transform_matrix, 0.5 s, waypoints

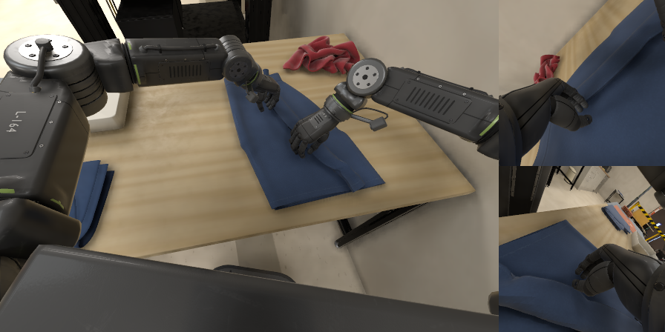R 449 -91 28, -1 0 -100, -49 87 0, 9, tips 13 29 104, 18 51 105, 3 52 106, -10 53 102, -24 55 92. L 598 27 28, 5 4 -100, -60 80 0, 13, tips 12 -27 104, 17 -52 105, 3 -53 106, -10 -53 102, -23 -55 92. Base. Head 8 58. Camera 123 9 460, 52 7 -85, 14 -99 0
right matrix: -0.874 -0.485 -0.007 0.449 -0.485 0.874 -0.003 -0.091 0.007 0.000 -1.000 0.028; gripper: 0.009; thumb: 0.013 0.029 0.104; index: 0.018 0.051 0.105; middle: 0.003 0.052 0.106; ring: -0.010 0.053 0.102; little: -0.024 0.055 0.092
left matrix: -0.795 -0.605 0.053 0.598 -0.603 0.796 0.042 0.027 -0.067 0.001 -0.998 0.028; gripper: 0.013; thumb: 0.012 -0.027 0.104; index: 0.017 -0.052 0.105; middle: 0.003 -0.053 0.106; ring: -0.010 -0.053 0.102; little: -0.023 -0.055 0.092
base: 0.000 0.000 0.000
head: 0.141 1.013

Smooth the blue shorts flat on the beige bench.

right matrix: -0.875 -0.485 -0.003 0.452 -0.485 0.875 -0.003 -0.089 0.004 -0.001 -1.000 0.022; gripper: 0.013; thumb: 0.013 0.026 0.105; index: 0.018 0.052 0.106
left matrix: -0.795 -0.604 0.050 0.593 -0.603 0.797 0.039 0.026 -0.063 0.001 -0.998 0.021; gripper: 0.014; thumb: 0.012 -0.026 0.104; middle: 0.004 -0.053 0.106; little: -0.023 -0.054 0.092
base: 0.000 0.001 0.000
head: 0.144 1.012
